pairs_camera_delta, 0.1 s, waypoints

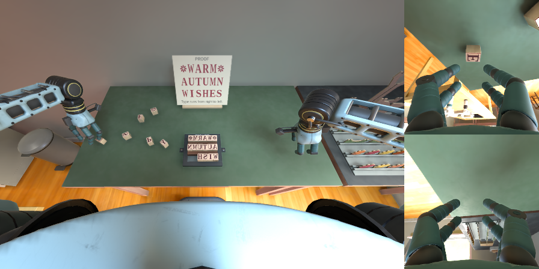R 381 38 517, 39 49 78, 12 -87 49, 39, tips 18 -27 131, 19 27 131, -19 28 131, -19 -27 131. L -489 13 586, -15 77 62, 92 34 -19, 39, tips 18 28 131, 19 -28 131, -19 -28 131, -19 28 131. Base. Head 0 60. Camera 586, 0 -50 -87

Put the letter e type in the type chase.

R: position x=+0 y=+0 z=+0 rotation rx=+0.1 ry=+0.1 rz=-0.1 grip=+1 thumb thumb_x=+0 thumb_y=+0 thumb_z=+0 index index_x=+0 index_y=+1 index_z=+0 middle middle_x=+0 middle_y=+0 middle_z=+0 ring ring_x=+0 ring_y=+0 ring_z=+0 | L: position x=+1 y=-1 z=+0 rotation rx=-0.3 ry=+0.0 rz=+0.2 grip=-1 thumb thumb_x=+0 thumb_y=-1 thumb_z=+0 index index_x=+0 index_y=+0 index_z=+0 middle middle_x=+0 middle_y=+0 middle_z=+0 ring ring_x=+0 ring_y=+0 ring_z=+0 | base forward=+0 left=+0 turn_left=+0.0 | head pan=+1.0 tilt=-0.3
